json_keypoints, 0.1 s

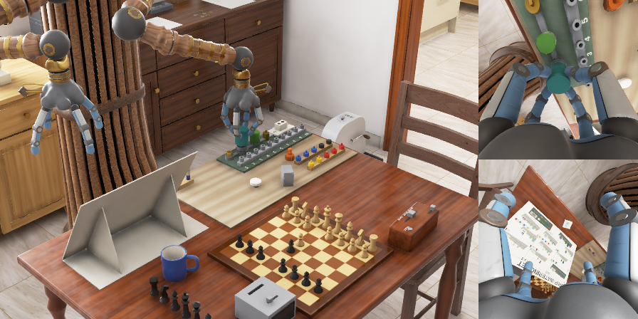R 450 -498 1089, 0 0 -100, 0 100 0, 195, tips 0 -110 179, 109 0 179, 0 109 179, -109 0 179. L 488 197 861, 0 0 -100, 89 45 0, 41, tips 0 31 178, 31 0 178, 0 -29 178, -31 0 178. Base. Camera 2087 -1455 2042, -61 62 -49, 72 70 -1
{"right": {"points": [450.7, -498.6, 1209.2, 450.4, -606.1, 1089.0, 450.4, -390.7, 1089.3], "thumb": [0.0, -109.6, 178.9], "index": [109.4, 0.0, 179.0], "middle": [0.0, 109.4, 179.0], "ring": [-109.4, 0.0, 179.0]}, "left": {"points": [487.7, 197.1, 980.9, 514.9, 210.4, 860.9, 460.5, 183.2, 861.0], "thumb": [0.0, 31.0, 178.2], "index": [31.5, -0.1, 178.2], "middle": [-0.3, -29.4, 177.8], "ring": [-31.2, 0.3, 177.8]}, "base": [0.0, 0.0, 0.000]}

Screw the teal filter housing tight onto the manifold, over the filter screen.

{"right": {"points": [450.4, -498.3, 1209.3, 450.3, -605.9, 1089.2, 450.3, -390.5, 1089.3]}, "left": {"points": [487.4, 196.1, 978.5, 508.5, 207.2, 858.7, 467.6, 186.3, 858.4], "thumb": [0.0, 6.6, 165.2], "index": [-1.6, 1.6, 160.1], "middle": [1.4, 1.5, 159.8], "ring": [0.8, 3.1, 159.8]}, "base": [-0.1, 0.1, 0.000]}
